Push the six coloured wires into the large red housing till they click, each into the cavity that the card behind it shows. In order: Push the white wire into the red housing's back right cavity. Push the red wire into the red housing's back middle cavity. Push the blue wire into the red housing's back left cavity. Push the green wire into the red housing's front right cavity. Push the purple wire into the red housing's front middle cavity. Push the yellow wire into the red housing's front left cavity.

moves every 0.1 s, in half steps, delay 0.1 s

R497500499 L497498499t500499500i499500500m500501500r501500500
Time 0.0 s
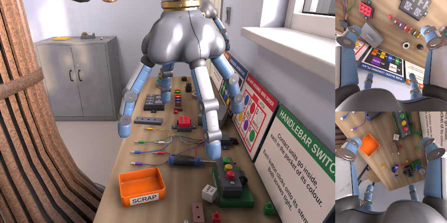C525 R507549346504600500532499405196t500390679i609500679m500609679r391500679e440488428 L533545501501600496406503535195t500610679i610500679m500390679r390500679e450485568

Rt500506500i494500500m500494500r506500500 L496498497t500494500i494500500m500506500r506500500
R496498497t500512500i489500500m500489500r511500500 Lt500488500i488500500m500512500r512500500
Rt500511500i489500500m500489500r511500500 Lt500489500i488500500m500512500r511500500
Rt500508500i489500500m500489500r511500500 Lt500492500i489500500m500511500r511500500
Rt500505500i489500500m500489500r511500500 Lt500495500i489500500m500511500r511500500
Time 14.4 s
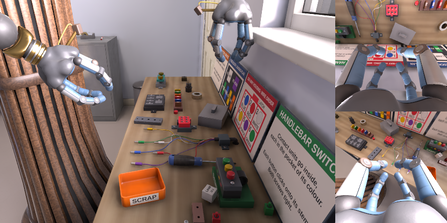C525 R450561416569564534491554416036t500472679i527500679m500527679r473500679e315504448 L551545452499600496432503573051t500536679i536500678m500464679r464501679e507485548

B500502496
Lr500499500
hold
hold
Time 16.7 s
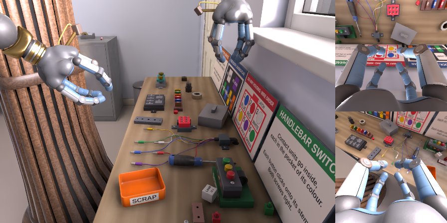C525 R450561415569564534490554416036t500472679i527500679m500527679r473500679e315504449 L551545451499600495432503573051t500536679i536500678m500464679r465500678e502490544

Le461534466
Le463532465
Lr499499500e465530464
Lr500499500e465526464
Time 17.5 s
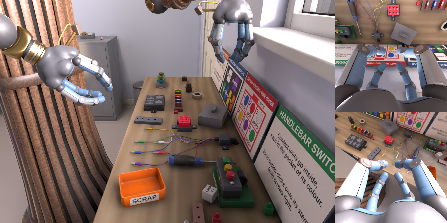C525 R450561415569564534490554416036t500472679i527500679m500527679r473500679e315504449 L551545451499600495432503573051t500536679i536500678m500464679r465500679e486503530

Le474514469
Le477510469
Lr499500500e479510470
Le482508475
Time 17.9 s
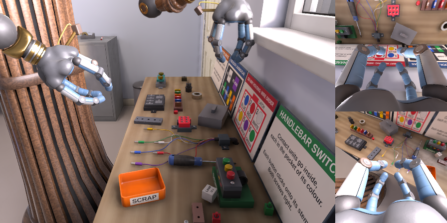C525 R450561415569564534490554416036t500472679i527500679m500527679r473500679e315504449 L551545451499600495432503573051t500536679i536500678m500464679r465500679e480506523

hold
L498498501
hold
hold
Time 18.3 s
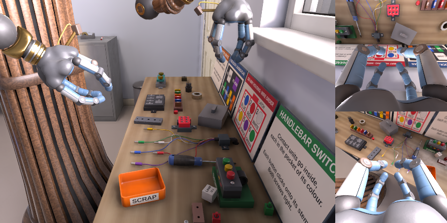C525 R450561415569564534490554416036t500472679i527500679m500527679r473500679e315504449 L551545451499600496432503573051t500536679i536500678m500464679r464500679e479506522

R498514501 L480508509501496502500
R498532501 L461518516500490504500
R499548503 L443532524499486507500
R501558502 L433544532500482509500
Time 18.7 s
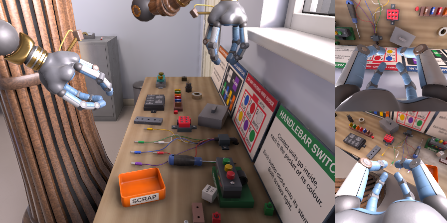C525 R450568415569564534490554416036t500472679i527500679m500527679r473500679e316505448 L544549454496600495427501568051t500536679i536500678m500464679r464500679e470510522

R498560501 L429556536503480510500
R498556501 L432564539504478512500
R500548500 L442566536501480511500
R501540502 L454564532500482509500
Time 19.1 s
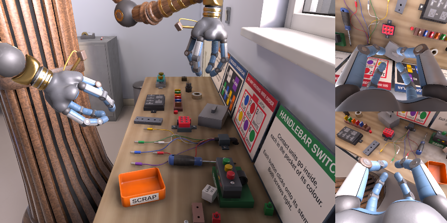C525 R450581415569564534491554417036t500472679i527500679m500527679r473500679e319506447 L529563462489599495417494556051t500536679i536500678m500464679r464500679e452514522

R499532503 L465556528502484508500
R498524501 L474548523504488507500
R498512501 L483538518502490504500
L487528514499494503500
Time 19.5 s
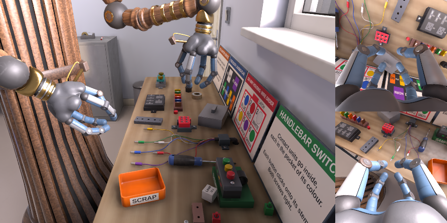C525 R451586416569564534490554417036t500472679i527500679m500527679r473500679e320507447 L523574467485599495412489547051t500536679i536500678m500464679r464500679e444516522

L493512508501498502500
L497502504
L498500501500500500500
hold
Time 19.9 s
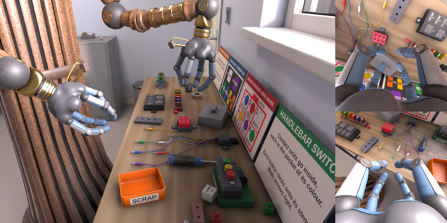C525 R451586416569564534490554416036t500472679i527500679m500527679r473500679e320507447 L522576468484599495412488546051t500536679i536500678m500464679r464500679e443516522

hold
hold
L498498501
R499500503 L501498502
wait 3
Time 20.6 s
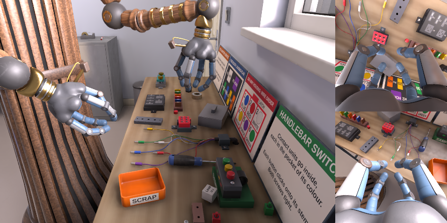C525 R451586416569564534490554416036t500472679i527500679m500527679r473500679e320507447 L523576468484599495412488546051t500536679i536500678m500464679r464500679e443516522

B500502496
B501509483
B503518466
R502498504 B504525452
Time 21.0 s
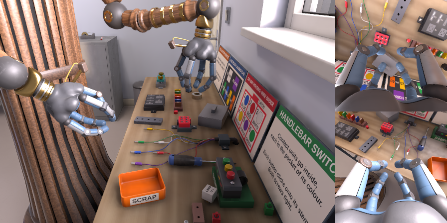C525 R449586414571564530486554417036t500472679i527500679m500527679r473500679e321507453 L523576463484599496414488550051t500536679i536500678m500464679r464500679e447516521

B505530442
B506533437
B506533438
B505529445
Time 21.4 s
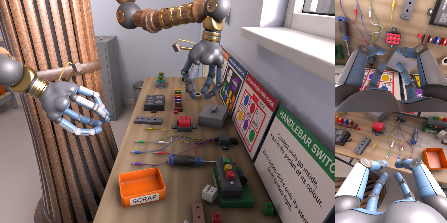C525 R445586413575564516471554421036t500472679i527500679m500527679r473500679e326507474 L528576447483599499425488566051t500536679i536500678m500464679r464500679e463516518

B504522456
B502514471
hold
hold
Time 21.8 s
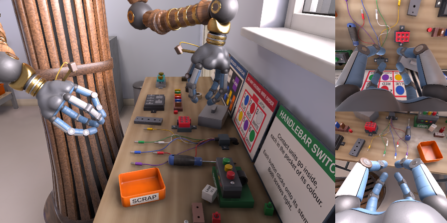C525 R443586412576564509463554424036t500472679i527500679m500527679r473500679e329507484 L528577438483598501432488572051t500536679i536500678m500464679r464500679e470516515

hold
hold
hold
hold
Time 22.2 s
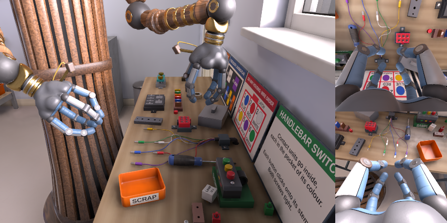C525 R442586412576564509464554424036t500472679i527500679m500527679r473500679e329507484 L527576438483599500432488572051t500536679i536500678m500464679r464500679e470516515

R522500507499502503500
R543500513498504505500
R566502517500508509500
R582504522499510512500
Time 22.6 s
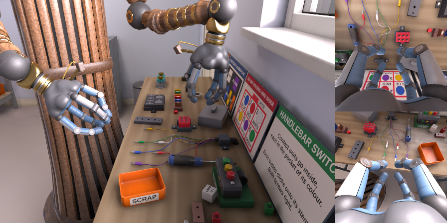C525 R452587414574567507459553426036t500472679i527500679m500527679r473500679e333509483 L528576438483599500432488572051t500536679i536500678m500464679r464500679e470516515

R593506525499510512500
R600508526498512513500
R602514525499512514500
R597520525500512513500
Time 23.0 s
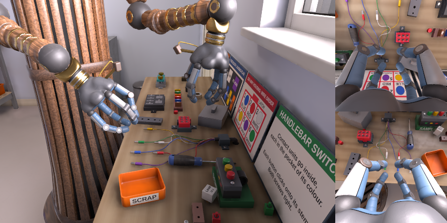C525 R474590419567575501448547429036t500472679i527500679m500527679r473500679e344512477 L528576438483599500432488572051t500536679i536500678m500464679r464500679e470516515

R587524522499510512500
R574530519499508510500
R556534515
R536536512
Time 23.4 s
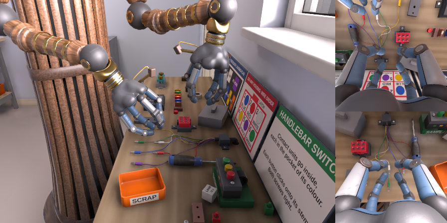C525 R491597422561579496440543432036t500472679i527500679m500527679r473500679e356515468 L528576438483599500432488572051t500536679i536500678m500464679r464500679e470516515

R518536508
R506530503
R499516503
hold
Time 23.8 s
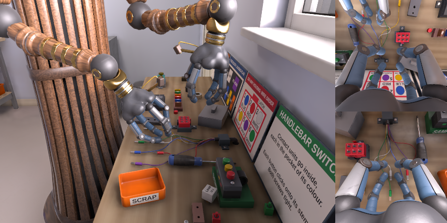C525 R494603423561579496440543432036t500472679i527500679m500527679r473500679e359516464 L528576438483599500432488572051t500536679i536500678m500464679r464500679e470516515

hold
R497498499
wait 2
R497498499
hold
R497498499
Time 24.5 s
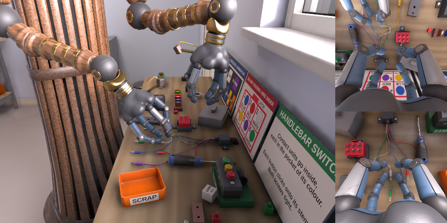C525 R494603423561579496440543432036t500472679i527500679m500527679r473500679e359516464 L528576438483599500432488572051t500536679i536500678m500464679r464500679e470516515

hold
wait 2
R495508503500496500500t500505500i496500500m500496500r504500500
R493516504502494499500
R495516503t500506500i495500500m500495500r505500500
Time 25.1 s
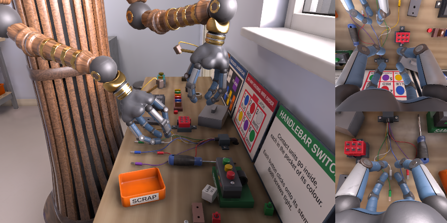C525 R494605423561579498442544431030t500476679i525500679m500525679r475500679e359516464 L528576438483599500432488572051t500536679i536500678m500464679r464500679e470516515

R496514502t500505500i495500500m500495500r505500500
R497512504t500505500i495500500m500495500r505500500
R499512503t500506500i495500500m500495500r505500500
R498508501t500506500i495500500m500495500r505500500
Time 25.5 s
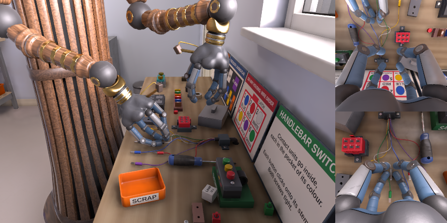C525 R493608424562579499442544431018t500482679i519500679m500519679r481500679e360516463 L528576438483599500432488572051t500536679i536500678m500464679r464500679e470516515

R498504501t500506500i495500500m500495500r505500500
R498504501t500506500i495500500m500495500r505500500
Rt500506500i494500500m500495500r505500500
R498502501t500506500i494500500m499494500r506501500
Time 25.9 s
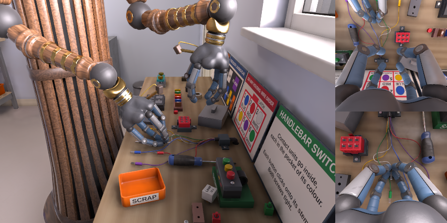C525 R493609424562579499442544431006t500489680i514500680m501514680r486499680e361516463 L528576438483599500432488572051t500536679i536500678m500464679r464500679e470516515

R498504501t500507499i494500499m499494499r506501499
Rt500509499i492500499m498493499r507501499
Ri490500500m498491500r509502500
Ri489500499m498490500r510502500
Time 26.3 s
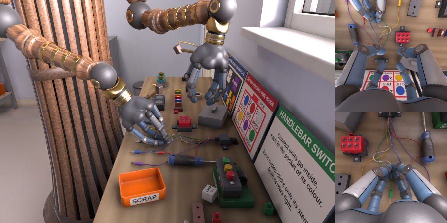C525 R493609424562579499442544431002t500491683i513500683m502512682r488498682e360516463 L528576438483599500432488572051t500536679i536500678m500464679r464500679e470516515

R498506501i488500497m498489498r511502498 L496498497498500501500
R498506501t500516493i481501491m498484491r515502490 L484498488494500510500
R499506503t500509496i493501495m498495495r505502495 L471498479489500522500
R499500503t500505494i495501494m498496495r504503495 L462498472486500528500
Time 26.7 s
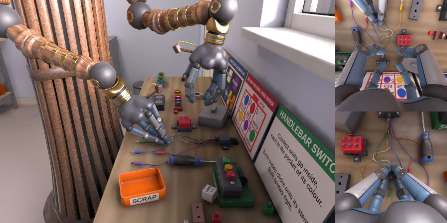C525 R493609424562579499442544431001t500490684i512499684m502510683r488498683e360516463 L524576436475597496433485573051t500536679i536500678m500464679r464500679e471516515

R499496503t500504495i495501495m498496496r505503496 L458500468484500529500
R498490501 L455500467483500532500
R496482500t500505497i493500496m498493496r508502496 L454502470481498533500
R493470499499498498500t500506496i491500495m498491495r509502495 L453504471481498533500
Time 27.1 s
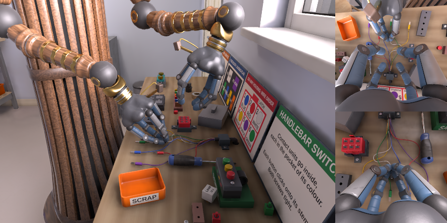C525 R493607424561579499442544431003t500489681i512500682m501512682r487499682e360516464 L514577428453587485437479575051t500536679i536500678m500464679r464500679e475515514

R486460496499496498500 L451506472481498533500
R472452486500492496500t500506496i491500495m498491495r510502495 L452510474481498533500
R458452477500488496500t500509498i488501497m498489497r511502496 L450514475481500533500
R448458476500486496500t500511498 L448518480480500531500
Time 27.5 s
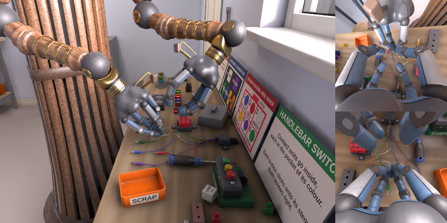C525 R488597421563577502447545428002t500490681i512500682m500511682r488500682e355515468 L503578422433570475443473578051t500536679i536500678m500464679r464500679e478515513

R447468474502486495500 L449522485482498530500
R452476474502488495500m499489495 L451526490487498523500
R458484477500490496500t500509495 L457528496493500513500
R466488484500492496500i489500494r511501494 L465524503497500506500
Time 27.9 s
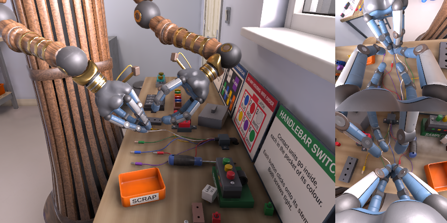C525 R477591416566575508456547423000t500492682i511501684m499511683r487501683e350514472 L492584419422554469447471580051t500536679i536500678m500464679r464500679e478515513

R474492489t500508495m499490494r510501494 L476520506
R486496494500498500500 L487510505
Ri490501495
Rm498490495r510502495
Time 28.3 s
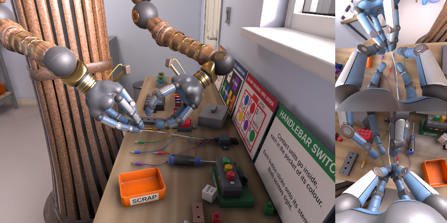C525 R474590414566574510459547422000t500492682i511502683m500511683r487501682e349514472 L489586419422553468447471580051t500536679i536500678m500464679r464500679e476515513

Rt500507496
hold
Ri491501495
hold
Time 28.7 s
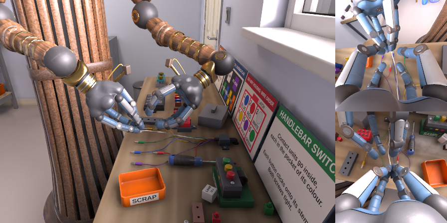C525 R474590414566574510458547422000t500492681i511502683m499512683r487501682e349514472 L489586419422554468447471580051t500536679i536500678m500464679r464500679e476515513

L496500500
Rt500506496m498490495r509502495
Ri491501496
Rm497490495
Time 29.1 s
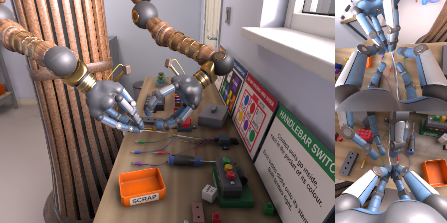C525 R474590414566574510458547422000t500492681i512502683m499512683r487501682e349514472 L489587419422554468447471580051t500536679i536500678m500464679r464500679e476515513

hold
Ri492501496
Rt500506497m497491495
Ri492502496
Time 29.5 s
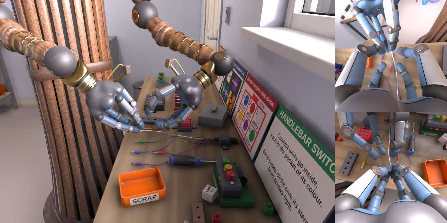C525 R474590414566574510458547422001t500492681i512502683m499512683r487501682e349514472 L489587419422554468447471580051t500536679i536500678m500464679r464500679e476515513

hold
hold
Rt500505497
hold
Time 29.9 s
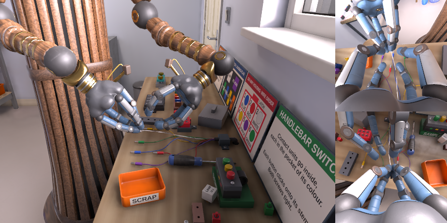C525 R474590414566574510458547422001t500492681i511502683m499512683r487501682e349514472 L489587419422554468447471580051t500536679i536500678m500464679r464500679e476515513

hold
Ri493501496r509503496
Rt500505497 Lr501500500
L496506502t500495500i496500500m500504500r505500500
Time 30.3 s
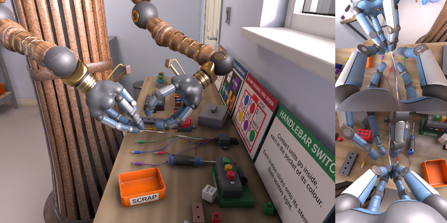C525 R474590414566574510458547422001t500492680i512502683m499512683r487501682e349514472 L489587419422554468447471580051t500536679i536500678m500464679r464500679e476515513

Rm496491495 L492518502
L490526499t500495500i496500500m500505500r505500500
L490530494t500495500i496500500m500505500r505500500
Rr509503495 L490528494t500495500i496500500m500505500r505500500
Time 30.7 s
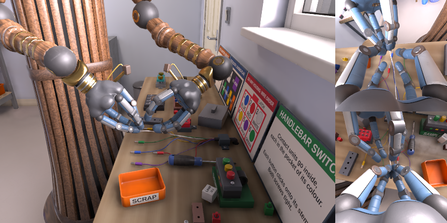C525 R474590414566574510458547422001t500492680i511503682m499513683r487501682e349514472 L487592419422553468448471580040t500529679i531500679m500469679r470500679e477515513

Ri493501497 L493520495t500495500i496500500m500505500r505500500
L495512496t500495500i496500500m500505500r506500500
L496506497t500495500i496500500m500505500r506500500
L496502500t500495500i495500500m500505500r506500500
